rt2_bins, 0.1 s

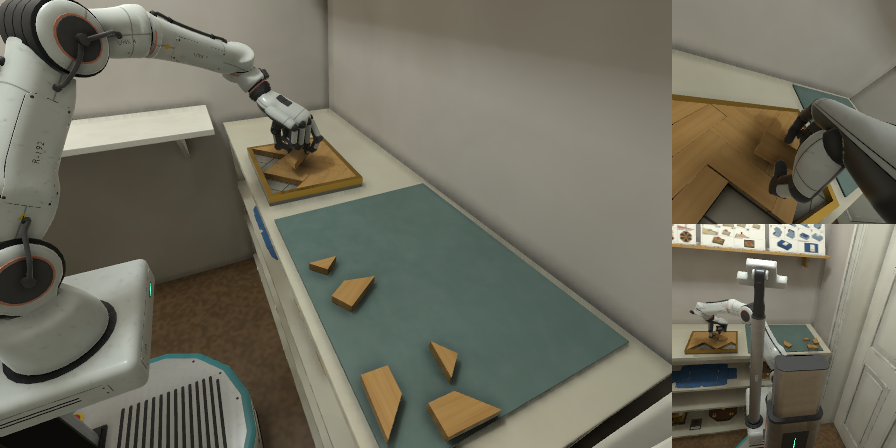R 636 378 912, 4 1 -100, 79 -61 2, 22, tips 24 37 155, 24 96 157, 9 64 89, -15 60 80, -31 60 73. Base. Camera 398 -493 1326, 31 73 -61, 92 -39 0

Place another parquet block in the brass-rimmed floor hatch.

0 115 140 128 128 128 122 243 128 128 128 128 128 128 128 128 128 128 128 128 128 128 128 128 128 128
